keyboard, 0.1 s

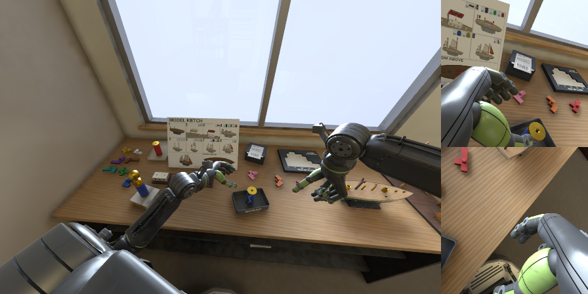R 279 419 276, -47 88 -1, 88 47 3, 75, tips 15 2 124, 24 92 126, 6 92 125, -10 40 66, -21 40 60. L 49 476 388, 83 56 4, 5 0 -100, 62, tips 15 -8 124, 21 -86 126, 4 -85 125, -12 -85 121, -28 -88 110. Base. Head 27 39. Camera 679, 0 64 77, 100 0 0

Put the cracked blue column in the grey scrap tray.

L> a4 r4
